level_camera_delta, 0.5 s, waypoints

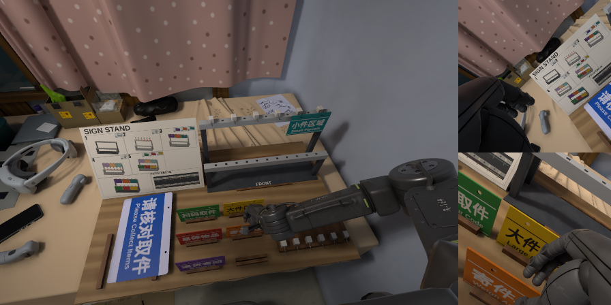R 66 688 263, -19 97 -17, -14 14 98, 20, tips 13 23 105, 20 56 106, 5 56 106, -9 34 55, -18 33 49. L -411 240 81, 0 100 0, 14 0 -99, 81, tips 13 10 103, 18 -89 104, 3 -90 105, -11 -90 102, -24 -88 86. Base. Head -8 50. Camera 822, 0 77 64, 100 0 0

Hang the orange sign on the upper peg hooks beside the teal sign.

R500505500500500500488t500507500i500494500m500494500r500500500l501500501 L501500500
